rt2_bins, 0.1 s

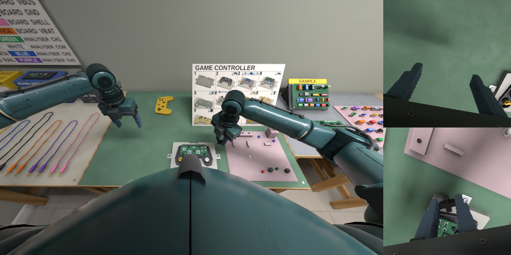R 407 -130 67, 0 0 -100, -81 -58 0, 24. L 447 256 129, 0 0 -100, -1 -100 0, 75. Base. Head 0 52. Camera 105 0 535, 62 0 -78, -1 -100 0

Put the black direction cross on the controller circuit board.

0 126 147 130 128 127 163 207 128 128 128 128 128 128 81 128 128 128 128 128
